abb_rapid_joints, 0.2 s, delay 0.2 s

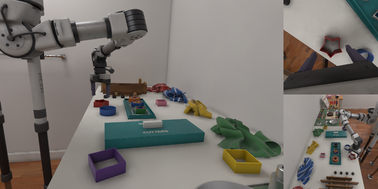R joints -24 104 -102 122 -85 73 66, 290 409 68, 1 0 -100, 98 -21 1, 93. Torso joints 637. Base. Camera 727 -426 272, -22 95 -21, 97 23 4
MoveAbsJ [-24.4,103.6,-101.9,121.6,-84.6,73.2,66.1], vmax, fine, tool0;
g_MoveTo 93.0;
Set_torso [636.5];
Set_base [0.0,0.0,0.0];

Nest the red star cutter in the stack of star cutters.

MoveAbsJ [-25.2,102.8,-103.0,121.7,-85.7,72.5,67.2], vmax, fine, tool0;
Set_base [0.1,0.3,0.0];
